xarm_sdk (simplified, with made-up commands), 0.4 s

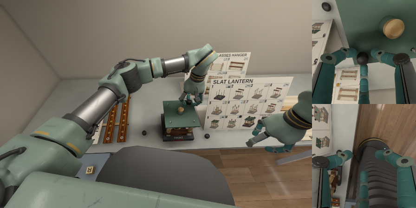R 319 -352 999, -1 0 -100, -99 13 1, 53, tips 0 -35 147, 30 17 147, -30 17 147. L 506 -104 976, 0 0 -100, -53 85 0, 34, tips 0 24 146, 22 -13 147, -22 -13 147. Base. Head 8 50. Camera 102 8 1425, 63 9 -77, 14 -99 0
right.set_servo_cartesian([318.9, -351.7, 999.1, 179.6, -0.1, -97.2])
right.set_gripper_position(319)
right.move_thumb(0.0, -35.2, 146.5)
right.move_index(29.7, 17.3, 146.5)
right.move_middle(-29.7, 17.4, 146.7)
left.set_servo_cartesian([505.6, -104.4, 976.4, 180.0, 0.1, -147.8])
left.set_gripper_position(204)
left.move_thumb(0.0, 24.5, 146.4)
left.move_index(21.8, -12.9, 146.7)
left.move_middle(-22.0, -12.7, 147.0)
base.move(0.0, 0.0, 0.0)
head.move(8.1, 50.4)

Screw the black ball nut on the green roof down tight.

right.set_servo_cartesian([318.9, -351.6, 999.1, 179.6, -0.2, -97.2])
right.set_gripper_position(320)
right.move_thumb(0.0, -35.5, 146.2)
right.move_index(29.7, 17.6, 146.6)
right.move_middle(-30.0, 17.7, 146.8)
left.set_servo_cartesian([505.8, -105.4, 976.5, 179.8, 0.1, -153.8])
left.set_gripper_position(51)
left.move_thumb(0.0, 15.0, 145.2)
left.move_index(13.0, -7.3, 145.5)
left.move_middle(-15.0, -8.8, 145.2)
base.move(0.0, -0.1, 0.0)
